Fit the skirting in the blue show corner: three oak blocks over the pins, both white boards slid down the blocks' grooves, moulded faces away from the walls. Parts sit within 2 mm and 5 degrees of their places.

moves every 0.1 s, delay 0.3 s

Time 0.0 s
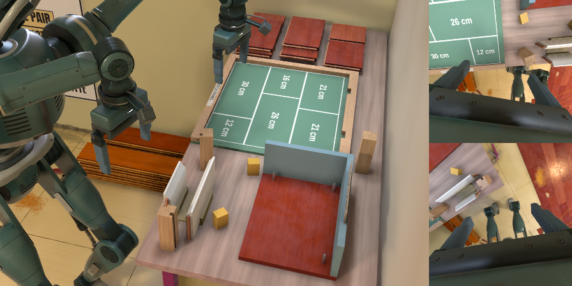C539 R457669450500600500445500417110e387627425 L513684549500600500445500417110e464635606

hold
B502502499
B507506497
B514513494
B521520491
B527525488
B532529486
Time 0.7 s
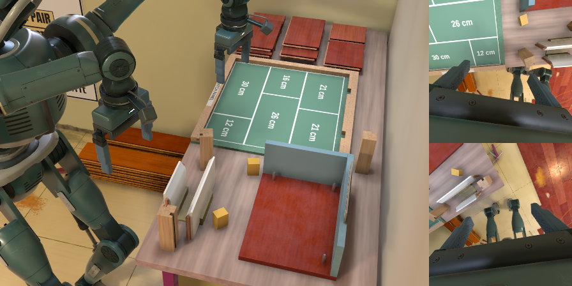C539 R458669450500600500444500417110e388627425 L515684548500600500444501417110e466635605

B536533485
B538535484
B538535483
B537534484
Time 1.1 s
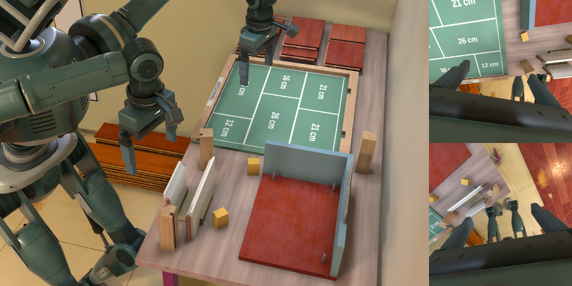C539 R472669449500600500441500419110e399627427 L532684545500600500441500419110e483635604

B535532485
B532529486
B527525488
B521520490
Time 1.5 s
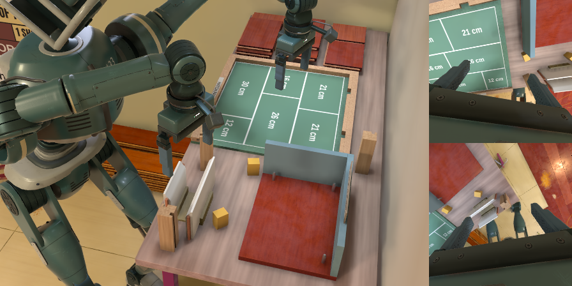C539 R490669448500600500438500422110e416627428 L554684540500600501437500422110e508635602

B514513494
B507507497
hold
hold
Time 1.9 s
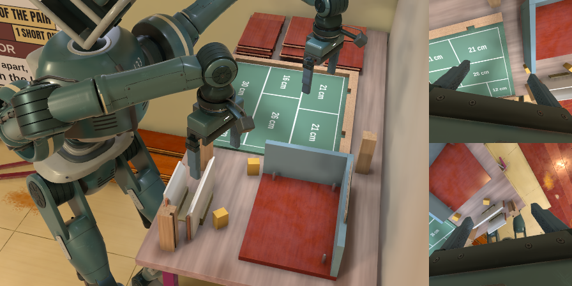C539 R502669446500600500435500424110e429627429 L570684536500600500435500424110e527635599

hold
hold
hold
hold
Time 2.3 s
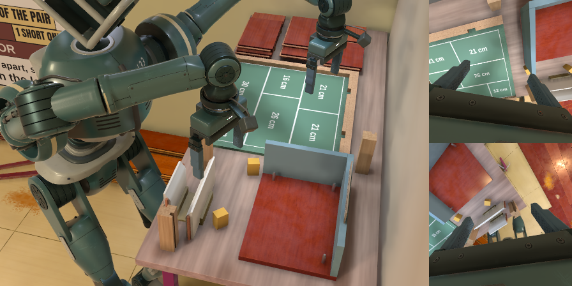C539 R502669446500600500435500424110e431627429 L570684536500600500435500424110e530635599

L500500502
L500500504499501500500
L500500507499502501500
L500500510499503501500e496502508
L499500512498504501500e494502511
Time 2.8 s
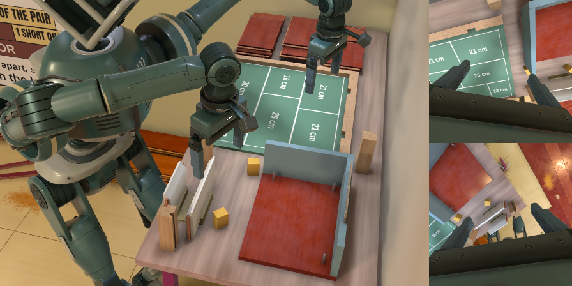C539 R503669446500600500435500424110e431627429 L571684536500600500435500424110e530635599

L498501514497504502500e494504514
L498502516496505503500e494507516
L498504517496506503500e494509517
L496505517495508503500e493511518
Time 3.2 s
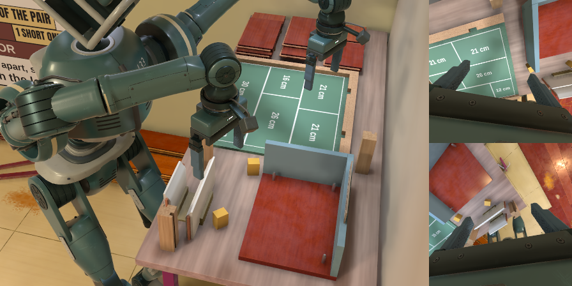C539 R503669446500600500435500424110e431627429 L570684540499600498431498427110e528637603

L494507517494509503500e492513519
L493508516493510503500e493516519
L492510514492512503500e494520519
L490512511491514504500e495521517
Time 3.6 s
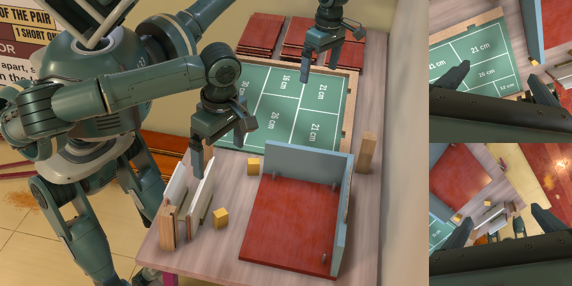C539 R503669446500600500435500424110e431627429 L569686547494600492425490434110e526640610

L488514507490516504500e496524515
L486515503489518504500e497526514
L484516498488520503500e499528511
L483516492486522503500e501530508
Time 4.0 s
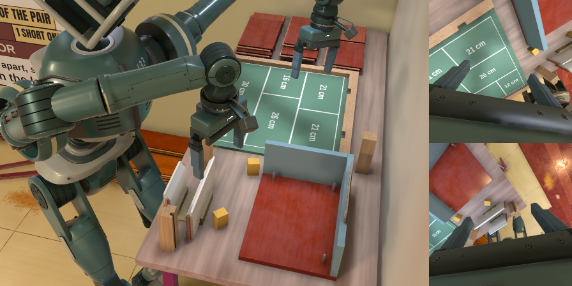C539 R503669446500600500435500424110e431627429 L566690553487597482416479450110e523649618

L481516487485524503500
L479514482484525502500e507533500
L477512477483528500500e508532496
L475509473482530499500e511531492
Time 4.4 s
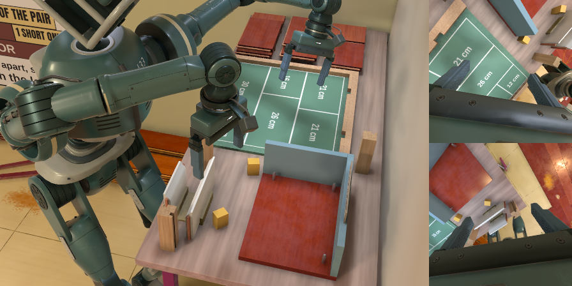C539 R503669446500600500435500424110e431627429 L559697553475592470407468481110e523661623

Re499499500 L473506470482532498500e514528486
L471503467481533497500e516525482
L469499464480535496500e519521476
L466497465481537495500e520516473
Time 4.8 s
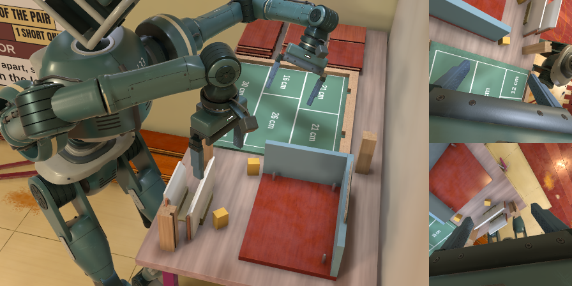C539 R503669446500600500435500424110e431627429 L550702543459583461409468527110e526675621

L465494467482537494500e521511469
L465492470483537493500e521506466
L464491473483537492500e519500467
L464491477484537492500e518494465
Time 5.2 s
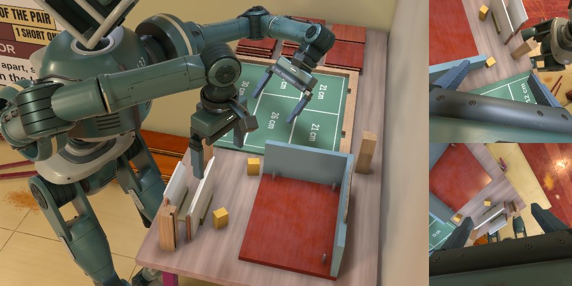C539 R503669446500600500435500424110e431627429 L536702529444575465435487575110e534684612

L464491480486538492500e517490464
L466491485488537492500e515484465
L467493489489536491500e512478466
Re500502500 L470494493491535491500e510476467
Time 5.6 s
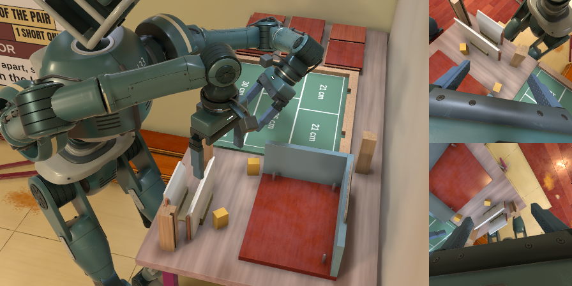C539 R503669446500600500435500424110e431627429 L521699517436575480485513598110e542684597

Re500502501 L474495496493534491500e507472468
L477498500495532491500e504472471
L480498503497531492500e501469473
L484499505499529492500e498467475
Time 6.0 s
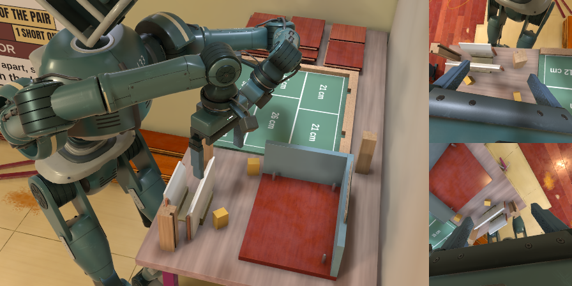C539 R503669446500600500435500424110e431626429 L507695512441581502540527588110e547676582

L488499505500526492500e496468478
L491500506501524493500e494469481
L493500508503522493500e492469483
L496500508504519493500e491470486
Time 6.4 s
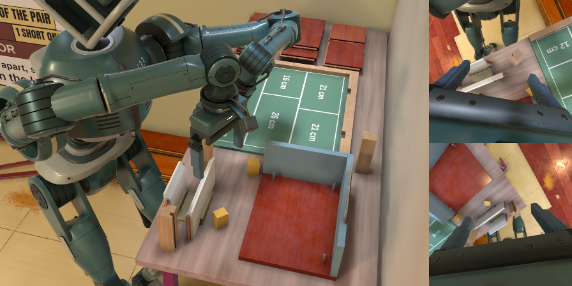C539 R503669446500600500435500424110e431627429 L498695513458588522578523559110e548663570

L498500508504517494500e490473488
L500500507504515495500e490476490
L501500507504513495500e491479492
L501499506503511496500e491481494
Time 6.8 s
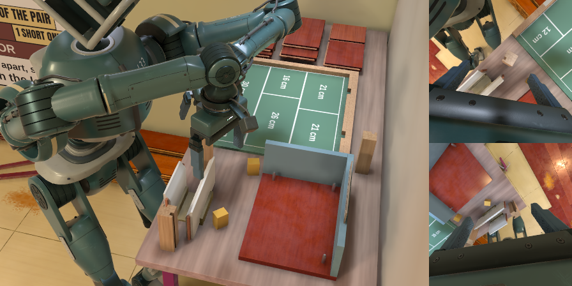C539 R503669446500600500435500424110e431627429 L495694516477590536594512531110e545649562

L501499506503508497500e491484495
L501499505503506497500e492487496
L501499504502505498500e494490497
L501500502502504498500e496493498
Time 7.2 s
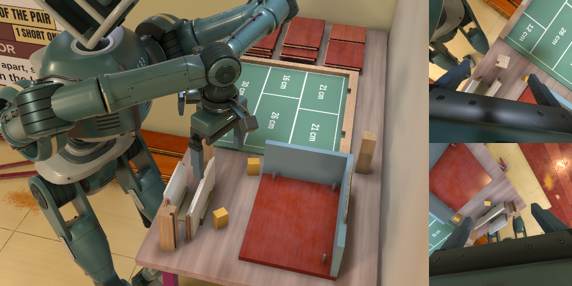C539 R503669446500600500435500424110e431627429 L496694519491589544599504512110e540640558

L501500501
hold
hold
hold
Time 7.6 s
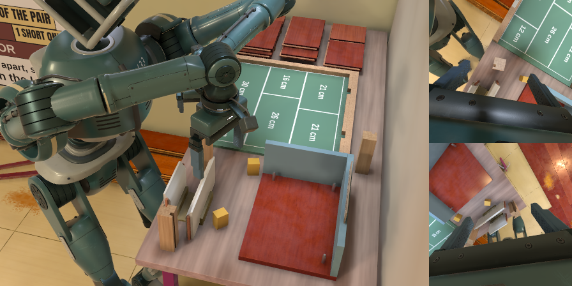C539 R503669446500600500435500424110e431627429 L496694521498588548600500504110e538636557

R492503496 L500507500500500500490
R482506490 L500514500500500500470
R469509483 L499523500
R460511478 L499528500500500500465e505510493
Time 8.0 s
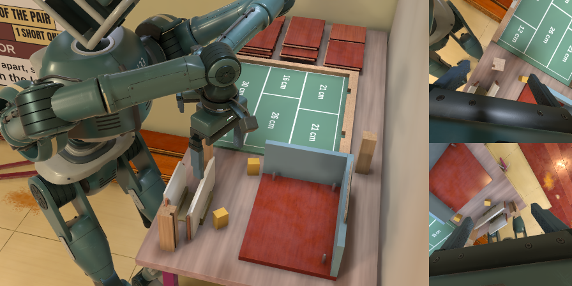C539 R502669446500600500435500424110e431627429 L496694521499588548600500503110e537635557

R455512475 L499529501e505510494
R453513474 L500526501500500501477e504510495
R452514474 L500519500
R452514474e451515485 L500512500
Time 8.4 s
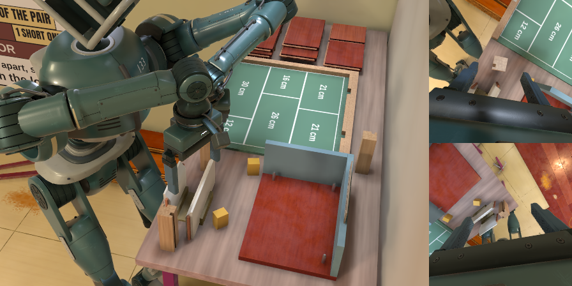C539 R489673438501600500435500424110e419629422 L496704521498588548600500503077e539639555

R452514474 L500506500
R452514474500500501500
R452514474
R452514473e453527497
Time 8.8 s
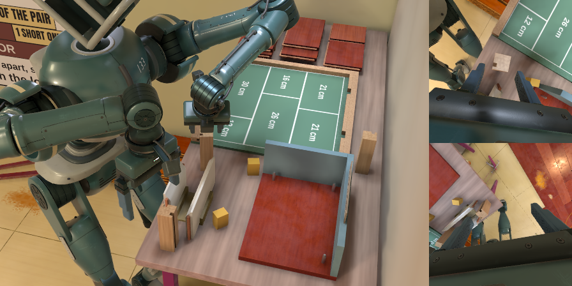C539 R468679427501600500435501424110e398634414 L496712521498588548600501503058e541643553

R452514474e454528501
R454513475e458529504
R458512477
R465510480
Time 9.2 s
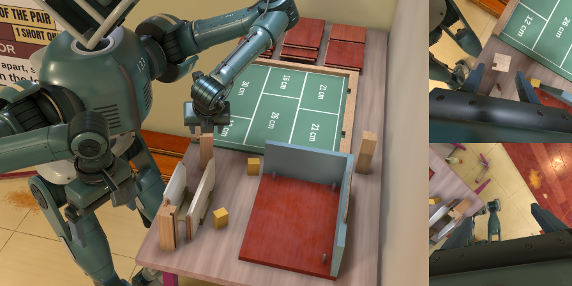C539 R445686415501600500435501424110e372648411 L496712521498588548600501503058e541643553

R475507486
R484504491
R492502495
hold
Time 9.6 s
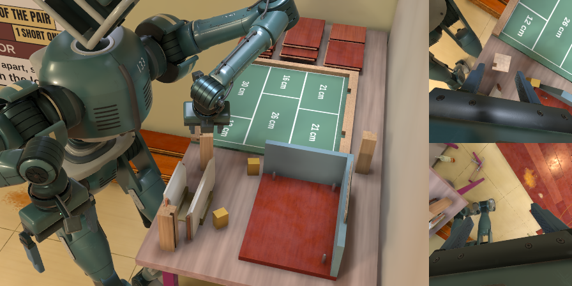C539 R431690407501600500435501424110e361658413 L496712521498588548600501503058e541643553

R500500500
hold
L500502500
L500508502500500499500
R500500500 L500514505500500499497
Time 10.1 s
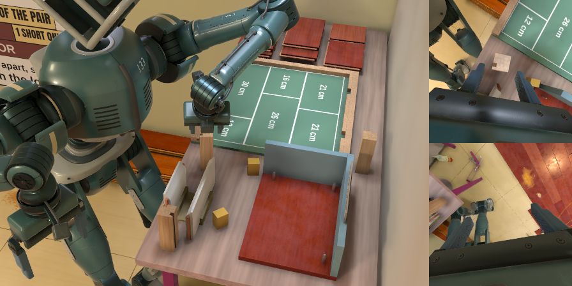C539 R428691406500600500435500424110e358661414 L496712521498588548600501503058e541643553

L500518508
L500519510
L500516509
L500513507
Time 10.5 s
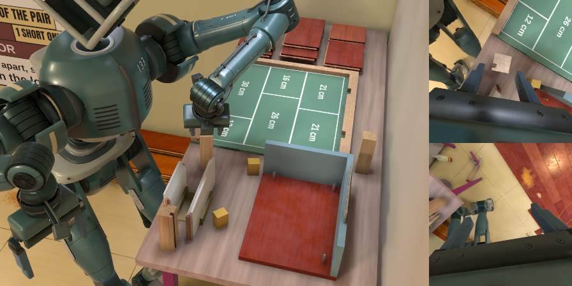C539 R428691406500600500435500424110e358661414 L496715522499588548600500503058e541644552

hold
L500502501
L500500500499500500497
hold
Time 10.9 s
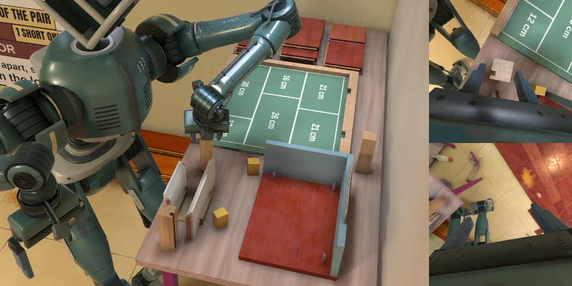C539 R428691406500600500435500424110e358661414 L496722526499588548600500503055e543649553

L500500500500500500460
L499500500500500500460
L499500500500500500460
L500500500500500500464
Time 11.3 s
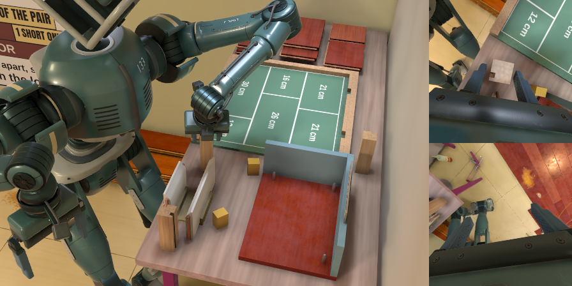C539 R428691406500600500435500424110e358661414 L496722526499588548600500504052e543649554

hold
hold
hold
L500491500e497492501
L500480500500498499500e496486506
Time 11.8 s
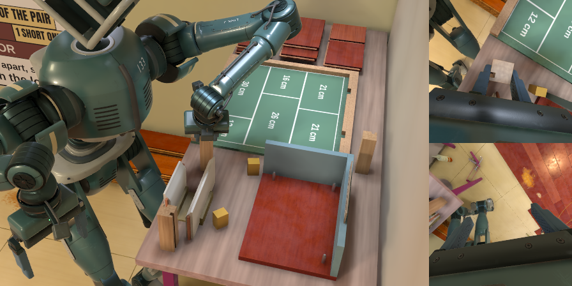C539 R428691406500600500435500424110e358661414 L496722526499588548600500504035e543649553

L499468499500488499500e496483517
L497461499501477500500e496484526
L496458499500470501500e495485532
L497461498500468501500e495489532
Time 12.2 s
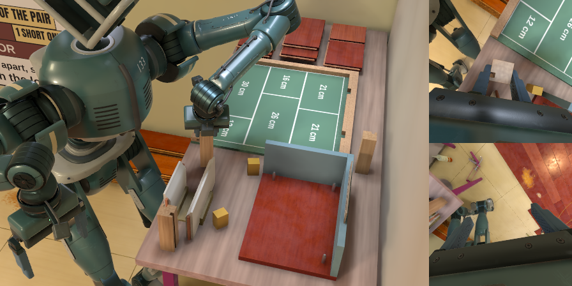C539 R428691406500600500435500424110e358661414 L496717526498588547600499507035e543646555

L500467495500468500500e495492529
L503473493501468500500e495495526
L506479489501467500500e496497523
L510485486500467501500e497500520
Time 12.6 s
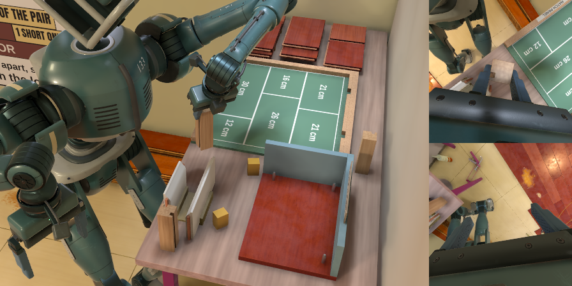C539 R428691406500600500435500424110e358661414 L495700525477588542588500548035e541640567

L514491482500467500500e498501516
L517495480500467500500e499503515
L519498478500467500500e499503512
L521499477499467500500e499503511
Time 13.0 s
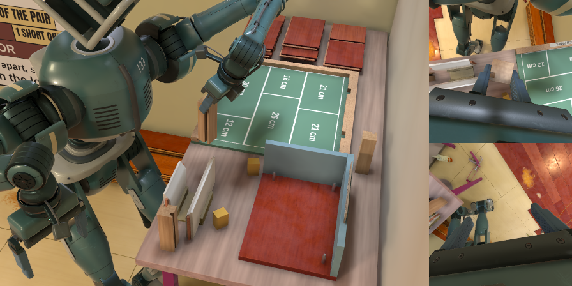C539 R428691406500600500435500424110e358661414 L498692520460588526555500584035e539638577

L522501478500467500500
L522502480500468500500e502511511
L523504483500468500500
L524505485500467500500
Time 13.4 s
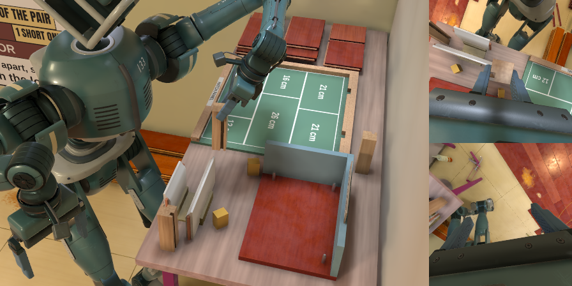C539 R428691406500600500435500424110e358661414 L506691511452588504508500600035e539640583

L525507489500467499500
L526509493500467499500e499514520
L527513498500467500500
L528516502500467500500
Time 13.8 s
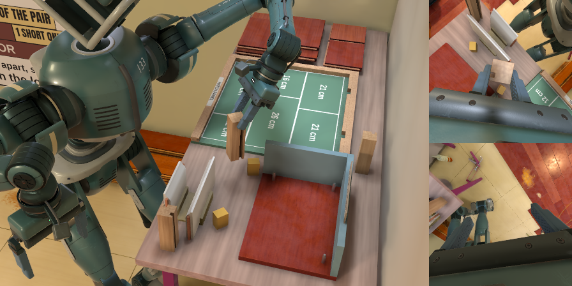C539 R428691406500600500435500424110e358661414 L516693504456588482461500592035e539644588

L530518506500467500500
L531520509500468500500
L529520511500472500500
L526518510500478500500e496521517
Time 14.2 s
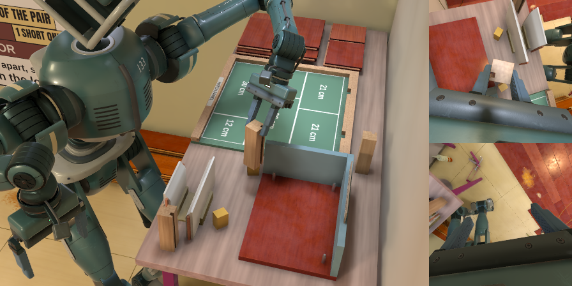C539 R428691406500600500435500424110e358661414 L528699503470588463422500563035e538650597

L518516507500486500500e498517511
L510513504500492500500e499511505
L503507501e500505502
hold
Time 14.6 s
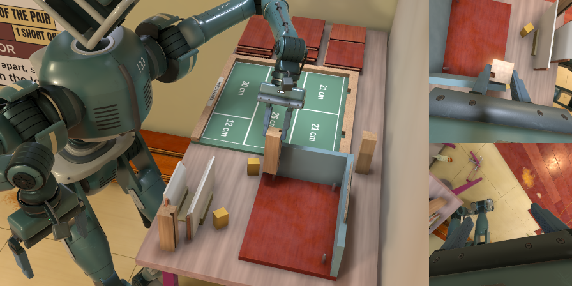C539 R428691406500600500435500424110e358661414 L540707507486588454405500530035e536658606

L500500500
hold
L500500501
L500501502
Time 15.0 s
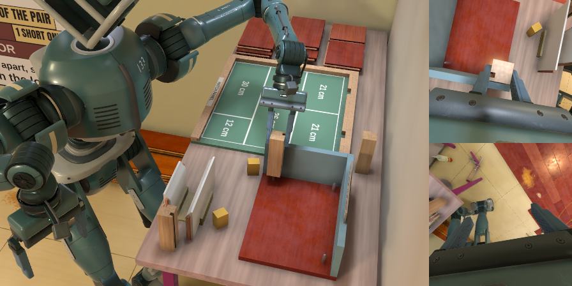C539 R428691406500600500435500424110e358661414 L541710508488588454403501526035e536661608

L500503503501500500500
L501504504
L501504504
L501504503
L500505501
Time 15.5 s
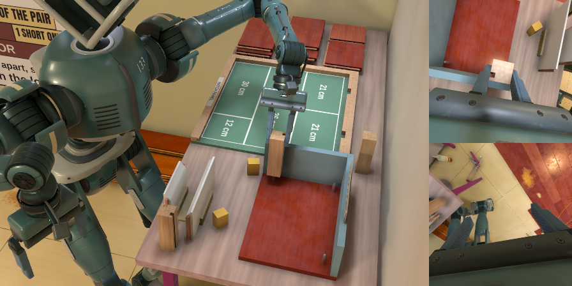C539 R428691406500600500435500424110e358661414 L542710508488588454403500526035e536661608

L500505500
L500506500
L500508500
L500509500
